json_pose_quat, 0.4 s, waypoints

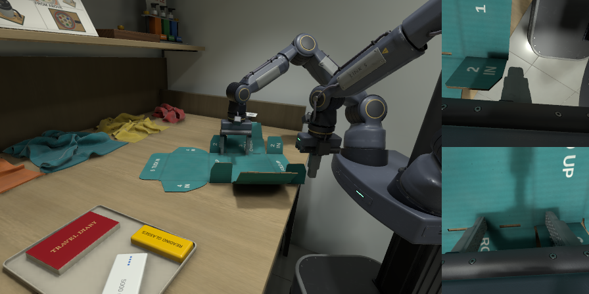R 557 -158 16, 0 0 -100, 100 4 0, 85. L 342 60 43, 0 0 -100, -100 -3 0, 0. Base. Camera 636 689 363, -3 -93 -36, -100 2 4
{"right": {"position": [0.557, -0.158, 0.016], "rotation": [0.000, -0.694, -0.720, 0.000], "gripper": 0.085}, "left": {"position": [0.342, 0.060, 0.043], "rotation": [0.000, -0.716, 0.698, 0.001], "gripper": 0.000}, "base": [0.000, 0.000, 0.000]}

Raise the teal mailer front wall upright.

{"right": {"position": [0.557, -0.158, 0.002]}, "left": {"position": [0.346, 0.057, 0.044], "rotation": [0.001, -0.718, 0.697, 0.000]}}
